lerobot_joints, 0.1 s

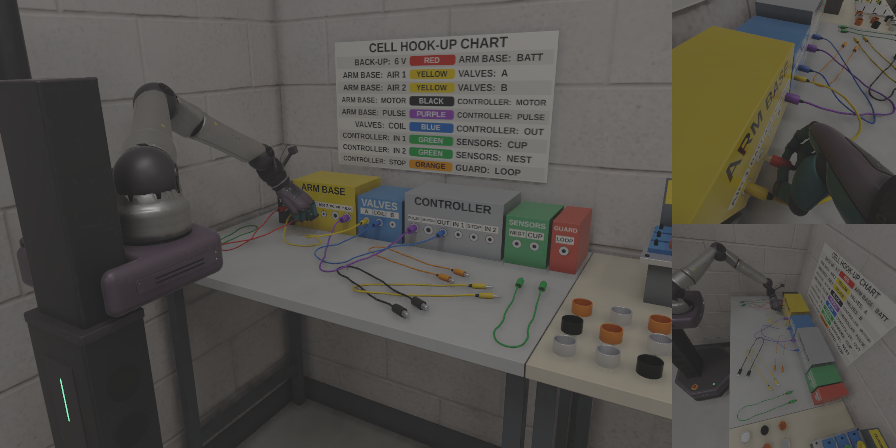R joints -46 72 -49 71 24 39 116, 703 140 45, 47 24 -85, 0 -96 -28, 2, tips 18 34 106, 19 57 109, 6 45 63, -10 43 56, -22 42 51. Torso joints 695. Base. Camera -545 -827 509, 79 54 -29, 56 -83 -4
{"j1.pos": -46.5, "j2.pos": 71.9, "j3.pos": -48.8, "j4.pos": 70.7, "j5.pos": 23.5, "j6.pos": 38.6, "j7.pos": 116.1, "grip.pos": 2, "thumb_x.pos": 17.5, "thumb_y.pos": 34.0, "thumb_z.pos": 106.1, "index_x.pos": 18.6, "index_y.pos": 57.0, "index_z.pos": 108.6, "middle_x.pos": 6.5, "middle_y.pos": 44.6, "middle_z.pos": 62.9, "ring_x.pos": -10.0, "ring_y.pos": 43.3, "ring_z.pos": 55.9, "little_x.pos": -22.0, "little_y.pos": 42.0, "little_z.pos": 50.9, "t1.pos": 694.5, "forward.pos": 0.0, "left.pos": 0.0, "turn_left.pos": 0.0}

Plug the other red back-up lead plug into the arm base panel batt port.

{"j1.pos": -45.6, "j2.pos": 72.5, "j3.pos": -48.8, "j4.pos": 69.1, "j5.pos": 23.5, "j6.pos": 39.2, "j7.pos": 116.1, "grip.pos": 0, "thumb_x.pos": 21.4, "thumb_y.pos": 52.0, "thumb_z.pos": 97.0, "index_x.pos": 22.6, "index_y.pos": 38.0, "index_z.pos": 94.7, "middle_x.pos": 6.5, "middle_y.pos": 44.6, "middle_z.pos": 62.8, "ring_x.pos": -10.2, "ring_y.pos": 43.0, "ring_z.pos": 55.8, "little_x.pos": -21.5, "little_y.pos": 41.5, "little_z.pos": 51.2, "t1.pos": 694.5, "forward.pos": 0.0, "left.pos": 0.1, "turn_left.pos": 0.0}
